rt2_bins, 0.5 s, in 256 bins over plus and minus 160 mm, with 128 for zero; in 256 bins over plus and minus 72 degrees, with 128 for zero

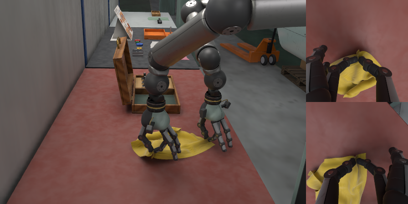R 355 -33 27, 0 0 -100, -64 77 0, 0, tips 0 -10 144, 23 81 143, 0 6 145, -23 89 140. L 566 98 57, 0 1 -100, 95 -31 0, 0, tips 0 12 143, 23 -77 145, 0 -5 144, -23 -77 145. Base. Camera 609 989 611, -4 -92 -40, -100 3 2

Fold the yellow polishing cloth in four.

0 120 112 184 128 128 146 255 128 128 128 128 127 128 128 128 128 128 128 128 101 136 180 128 128 135 255 128 128 128 128 128 128 128 128 128 128 128 128 128 128 128
